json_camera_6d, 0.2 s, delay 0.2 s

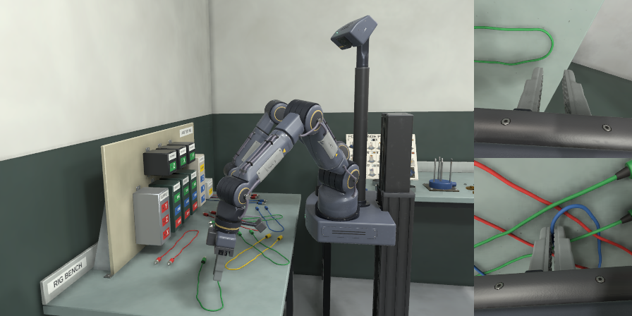R -7 266 1759, 5 93 36, -99 1 11, 3. L -50 301 1037, -19 97 15, 6 16 -99, 22. Base. Camera 574, -2 -99 -16
{"right": {"position": [-0.007, 0.266, 1.759], "rotation": [-0.097, 0.366, -0.925, -0.994, 0.006, 0.107], "gripper": 0.003}, "left": {"position": [-0.050, 0.301, 1.037], "rotation": [0.979, 0.180, 0.091, 0.062, 0.161, -0.985], "gripper": 0.022}, "base": [0.000, 0.000, 0.000]}

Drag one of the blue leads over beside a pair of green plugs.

{"right": {"position": [-0.039, 0.244, 1.744], "rotation": [0.168, 0.361, -0.917, -0.986, 0.053, -0.160], "gripper": 0.004}, "left": {"position": [-0.050, 0.301, 1.037], "rotation": [0.979, 0.181, 0.091, 0.062, 0.160, -0.985], "gripper": 0.022}, "base": [0.000, 0.000, 0.000]}
